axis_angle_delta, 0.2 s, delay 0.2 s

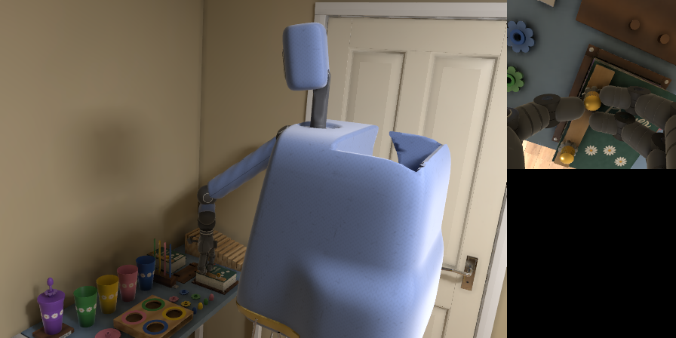R 715 -471 64, -1 0 -100, 34 -94 -1, 9, tips 0 -19 159, 15 17 160, -15 9 160. Base. Camera -346 992 1034, 48 -84 -26, -86 -51 6

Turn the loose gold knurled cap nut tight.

position: 0.0 0.6 0.0; rotation: -0.01 0.00 -1.00 43.4; gripper: 0.0; thumb: 0.0 0.6 -0.2; index: 0.0 -0.6 -0.2; middle: 0.0 -0.2 -0.2
base: 0.0 0.0 0.0
